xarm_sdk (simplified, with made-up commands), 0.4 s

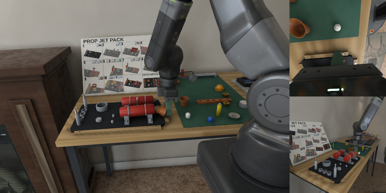R 392 155 829, -1 0 -100, -100 8 1, 0. Camera -235 313 1229, 89 -9 -45, -12 -99 -4
arm.set_servo_cartesian([391.9, 155.2, 829.3, 179.7, -0.1, -94.3])
arm.set_gripper_position(0)

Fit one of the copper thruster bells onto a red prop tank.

arm.set_servo_cartesian([394.5, 171.1, 829.2, 180.1, -0.1, -94.0])
